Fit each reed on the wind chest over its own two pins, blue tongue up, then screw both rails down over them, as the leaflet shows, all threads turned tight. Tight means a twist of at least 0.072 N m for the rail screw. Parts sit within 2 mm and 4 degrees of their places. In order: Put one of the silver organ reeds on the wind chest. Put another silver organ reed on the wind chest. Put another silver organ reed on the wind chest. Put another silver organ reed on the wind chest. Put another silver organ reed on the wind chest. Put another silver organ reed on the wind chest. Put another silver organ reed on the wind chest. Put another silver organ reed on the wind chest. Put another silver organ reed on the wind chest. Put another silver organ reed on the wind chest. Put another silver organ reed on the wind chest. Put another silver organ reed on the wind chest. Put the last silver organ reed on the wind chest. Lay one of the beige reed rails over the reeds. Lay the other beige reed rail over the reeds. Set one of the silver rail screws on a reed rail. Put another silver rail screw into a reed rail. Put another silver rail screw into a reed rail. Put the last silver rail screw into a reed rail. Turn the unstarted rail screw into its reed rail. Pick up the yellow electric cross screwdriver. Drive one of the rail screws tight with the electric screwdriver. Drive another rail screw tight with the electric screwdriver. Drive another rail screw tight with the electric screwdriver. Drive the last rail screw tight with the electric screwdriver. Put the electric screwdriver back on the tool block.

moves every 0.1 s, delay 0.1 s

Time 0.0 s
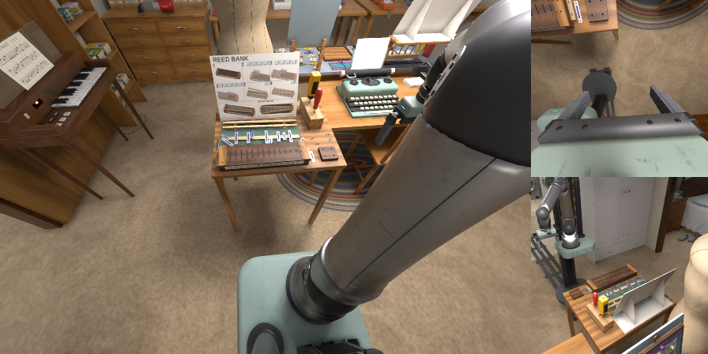C555 R594598353500600500600500509110e541518283

hold
R495502504
R486506510
R474511518
R463515526
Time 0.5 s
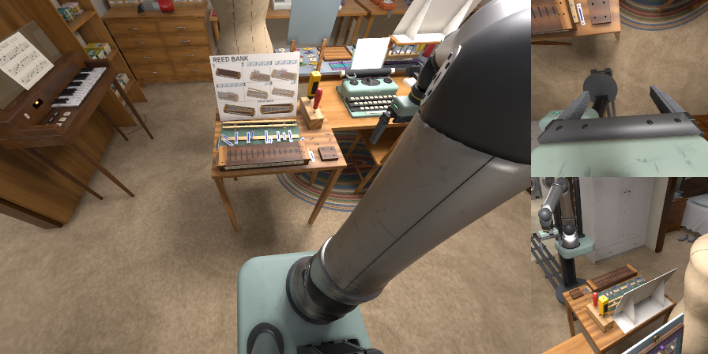C555 R590600356500600500600500509110e541518284

R456517532
R454518533
R453519533
R453519533
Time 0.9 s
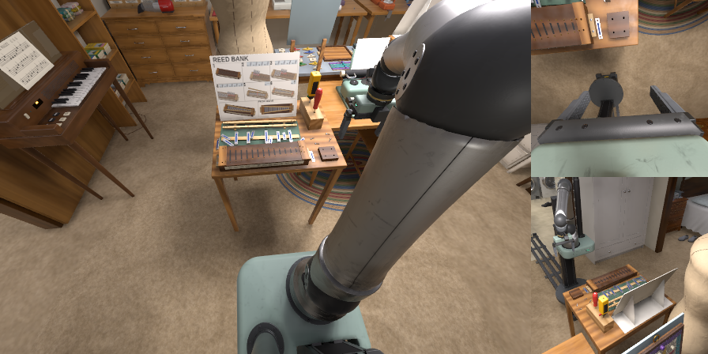C555 R571607370500600500600500509110e539519290

R453518533
R453518533
R453518533
R454519532
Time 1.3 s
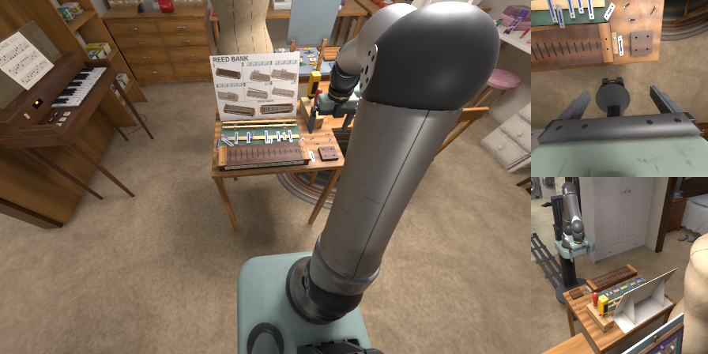C555 R550616385500600500600500509110e535522301

R454519532
R454519533
R453519533
R453518533
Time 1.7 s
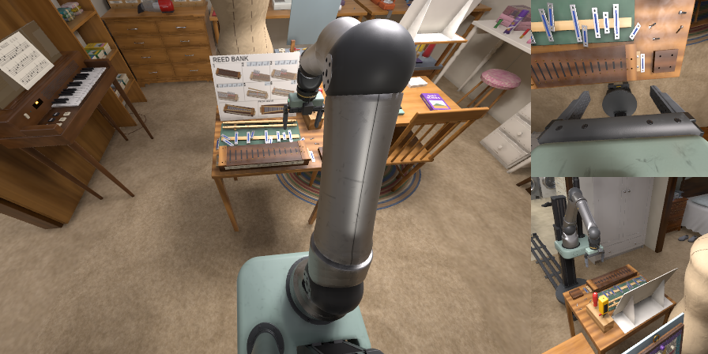C555 R530624400500600500600500509110e529529315

R453518533
R453519533
R455519532501501500500
R457517531
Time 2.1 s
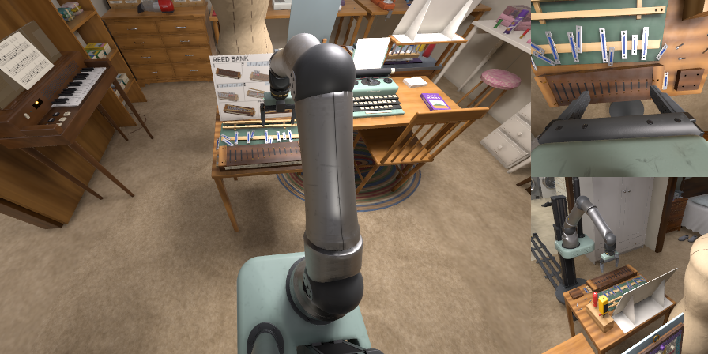C555 R510632414500600499600500509110e521540329

R465514525
R476510517
R487505509
R495502504
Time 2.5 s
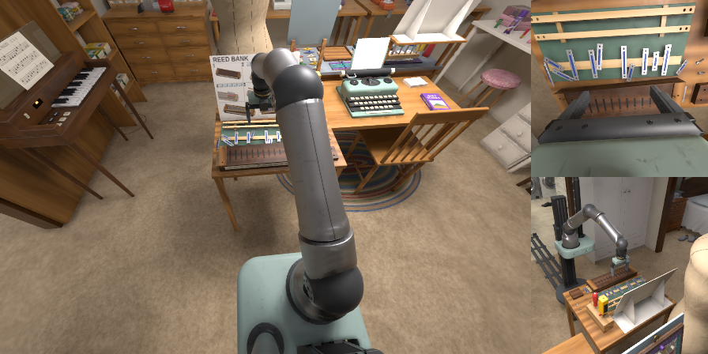C555 R496637424501600500600499508110e513552339

hold
hold
R500499500500499500500
R501500501500493500500
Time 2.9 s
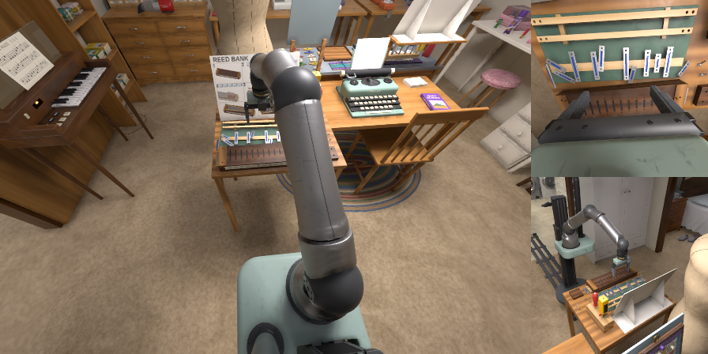C555 R496638424500600500600500508110e513553339

R503502502500485500500
R505504503500475500500
R507505504500467500500
R507505504500463500500
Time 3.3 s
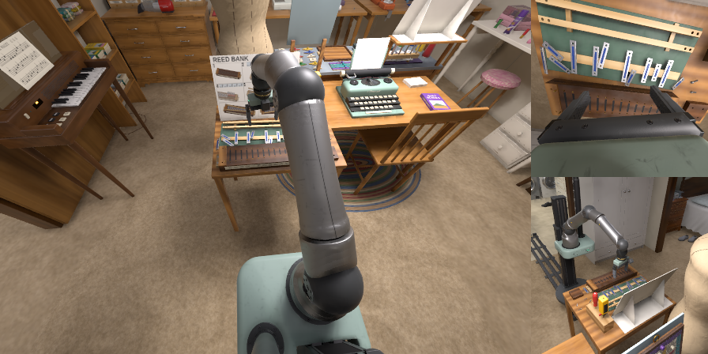C555 R497639425500600500593500536110e515553340

R507505504500461500494
R507506504499461500500
R508509505499461500500
R508513505500461500500
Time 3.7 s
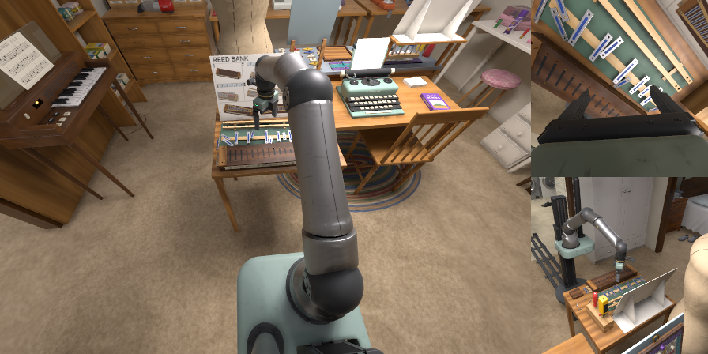C555 R500641427500600499557500582110e520556343

R507519504501462500500
R506531503500467500500
R505539503500473500500
R503535502500483500500
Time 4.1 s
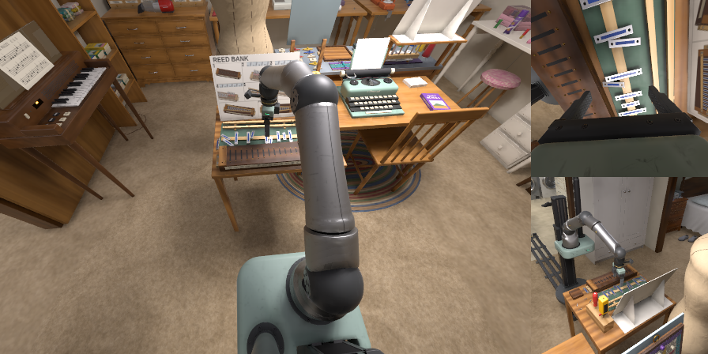C555 R503652429500600500507500600104e525560347

R501523501500493500500
R500511500
R500504500
R500500500
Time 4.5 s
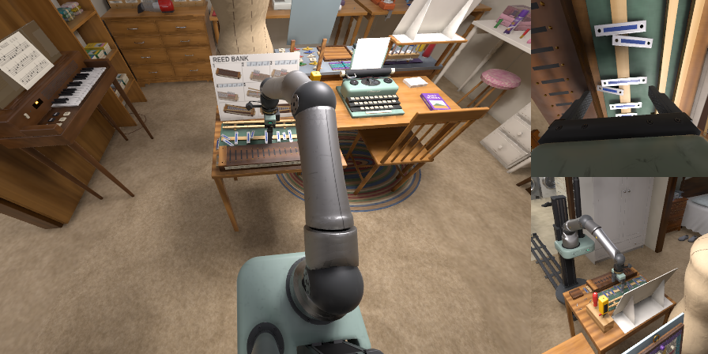C555 R504661429500600499496501600104e526565350

hold
R500500500500502500500
R500500501500508501500
R499500503500516501500
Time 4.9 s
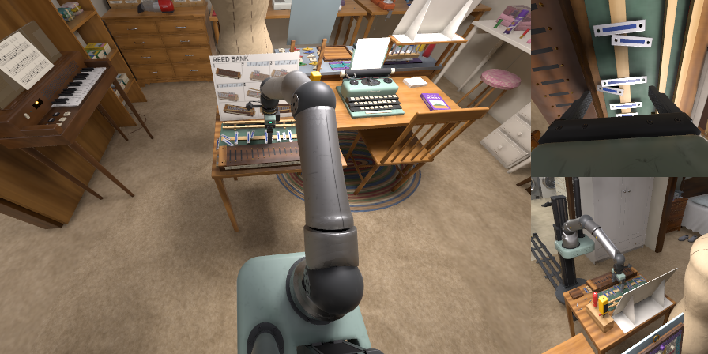C555 R504661429500600500499500600104e526565350

R499500506501527500500
R499500507501537500500
R499500508500541501500
R499501508500542501461
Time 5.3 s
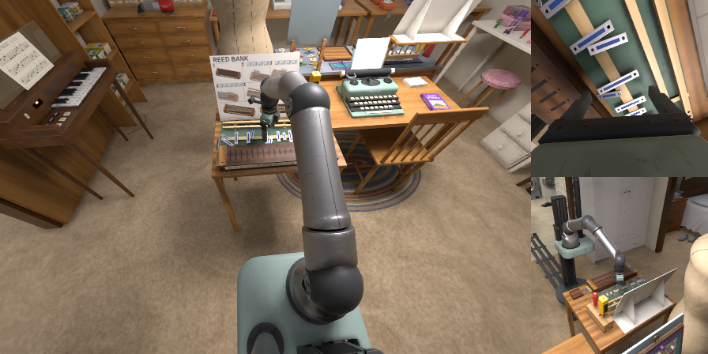C555 R503661432499600501543500590104e523566350

R499501508500542501500
R499500508500541501460
R499500508499540501461
R499501507499537501500
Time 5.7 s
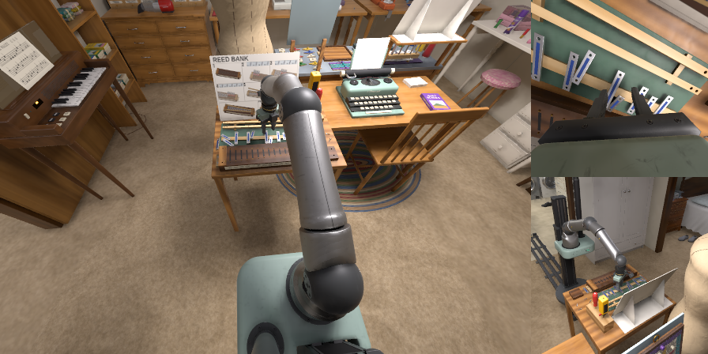C555 R503661436498600501588501547028e519570351

R500500506500529501500
R499500504500519501500
R499500502500509500500
hold
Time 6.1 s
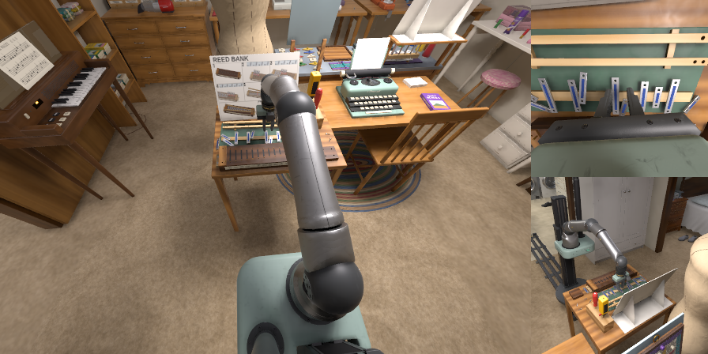C555 R503661438497600501599503511026e517573352

hold
hold
R501501498500492500500
R501500496500483500500
R501500495501472499500
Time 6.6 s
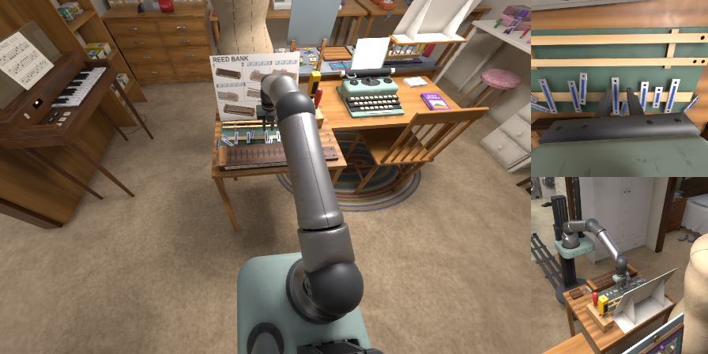C555 R503661437498600501599502515026e517573352

R501500493501463499500
R501499492500459499500
R501499492500458499539
R501500492500458499500
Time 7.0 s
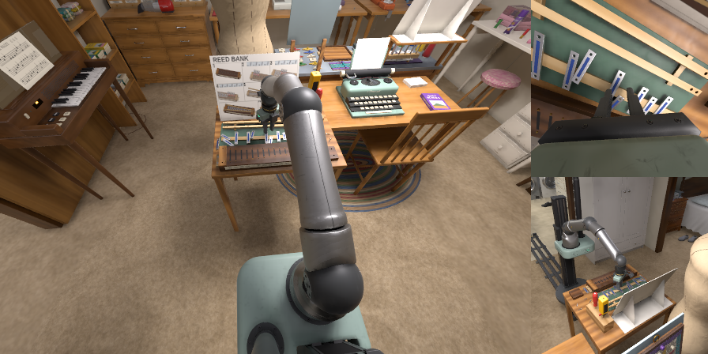C555 R503661435498600501579501562026e520569351

R501500491500458499540
R501500492500460499540
R501500493500463499536
R501500495500471499500
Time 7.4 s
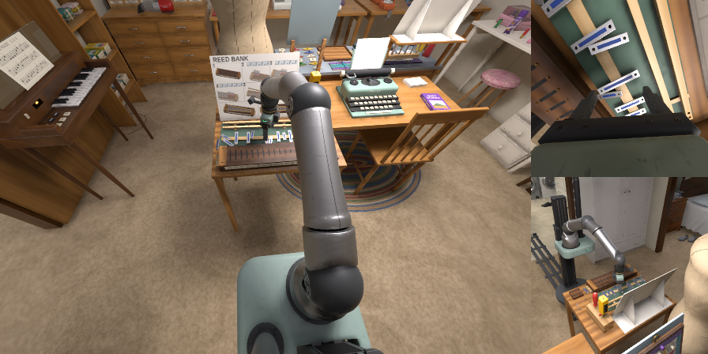C555 R503661431499600500527500596098e524566350

R500499496500481500500
R500500498499491500500
hold
R499500500500500500500
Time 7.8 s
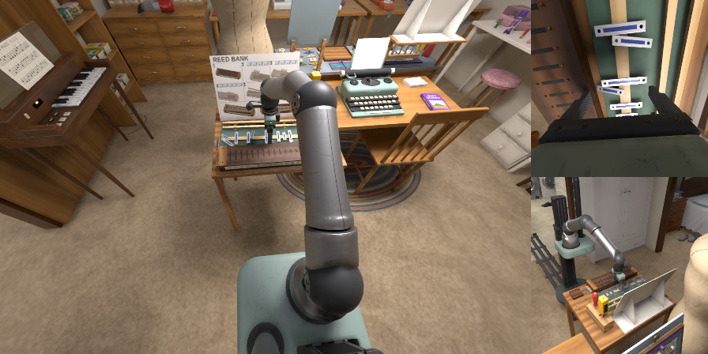C555 R504661429500600500496500600104e526565350

hold
R500500500500501500500
R500500502500508500500
R500500504500517500500
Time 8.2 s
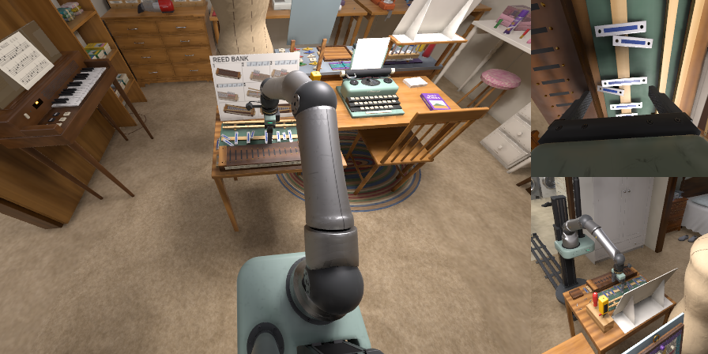C555 R504661429500600500496500600104e526565350

R499500505500528501500
R500501507500537501500
R499500508500540500500
R498501508500541500461
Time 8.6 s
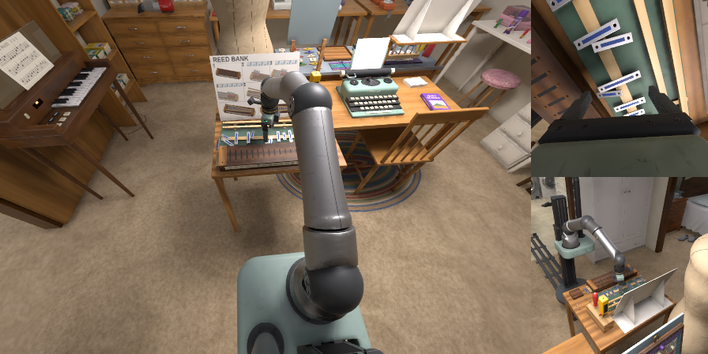C555 R504661432499600500536500593104e523567351

R499500508500542501500
R499500508500542501460
R499501508500540501460
R499501507500537501500
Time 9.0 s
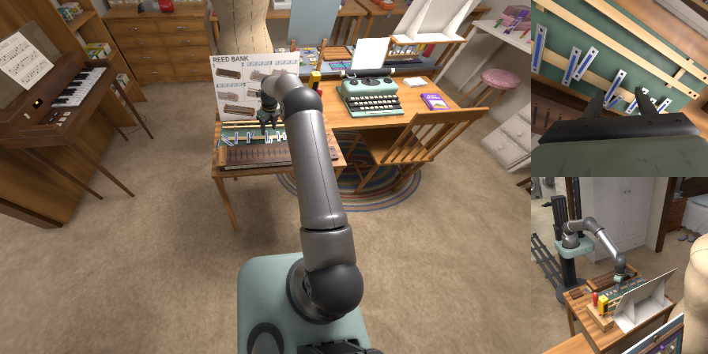C555 R503661435498600501584501554055e519570352

R500500505500529501500
R499500504500518501500
R500500502500509500500
hold
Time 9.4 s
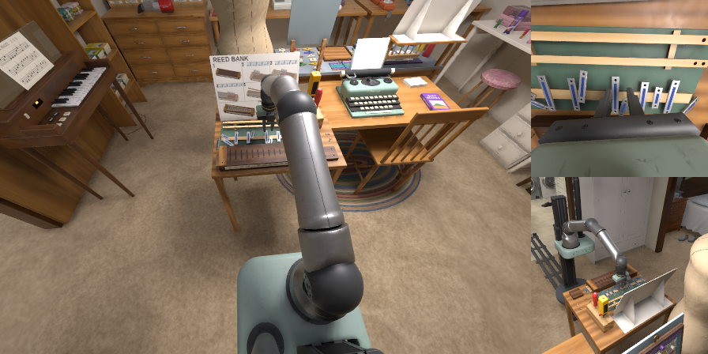C555 R503661438497600501599503513026e517572352

hold
hold
R500501499500492500500
R500501497500483500500
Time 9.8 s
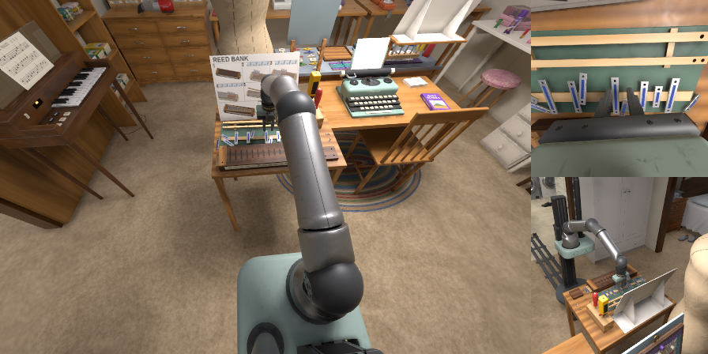C555 R503661438498600502599502512026e516572352

R501501494500472499500
R501501492500464499500
R501502492500460499500
R502502492501458499539
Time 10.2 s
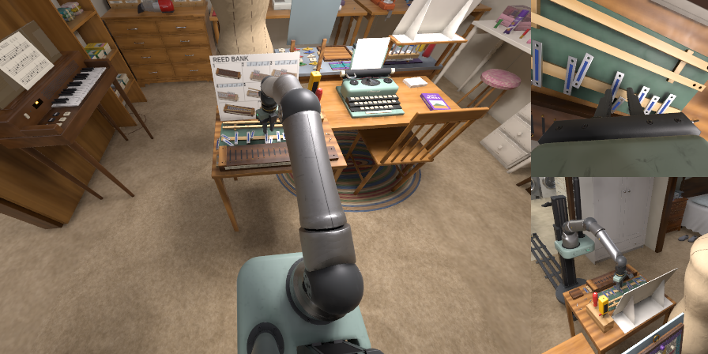C555 R503662435498600501584501555026e519571352

R501502492501458499500e506492497
R501501492500459499540e506494498
R501502492499460499539e508496499
R501502493500462499500
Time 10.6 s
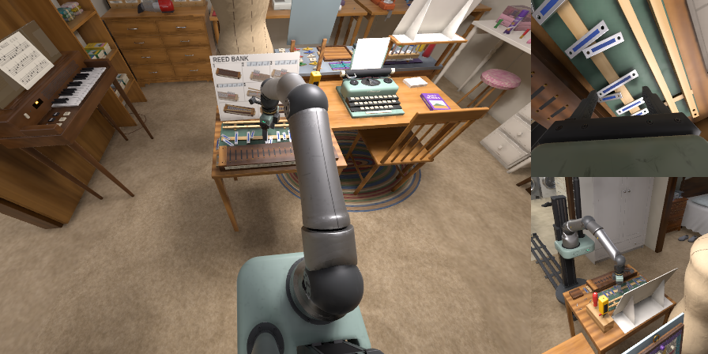C555 R504663431499600500535500594096e522567351

R500503495500471500500
R505505494499481499500
R508510494499490498500
R509514494
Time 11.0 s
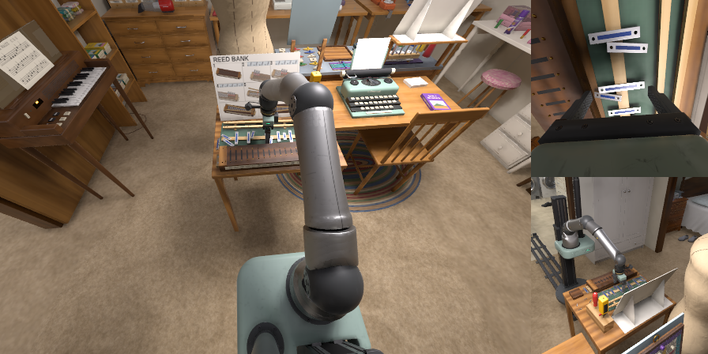C555 R502663430498600502499498600102e525566350

R508516495498498498500
R507516495498498499480
hold
hold
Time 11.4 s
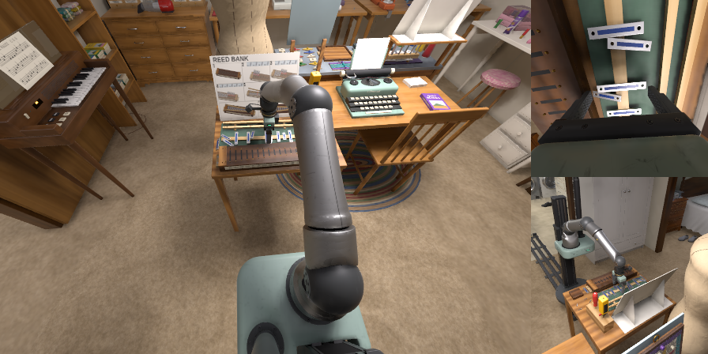C555 R503667430499600499497501600087e525568352

hold
hold
hold
hold
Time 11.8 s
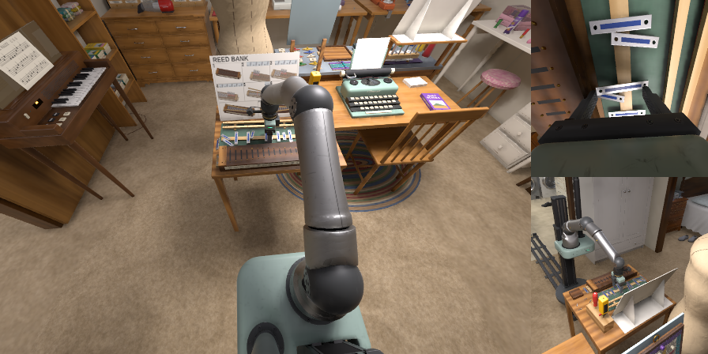C555 R504668429500600500496500600082e525568352

R500500500500500500522
hold
hold
hold
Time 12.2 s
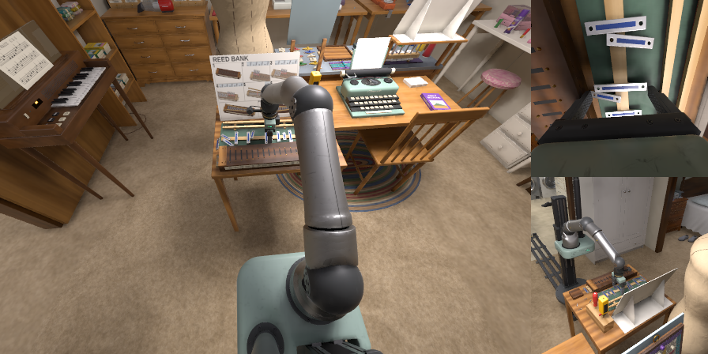C555 R504668430499600501496499600102e525569351

hold
R501497494
R501491494499501499500
R501483494
R500475494
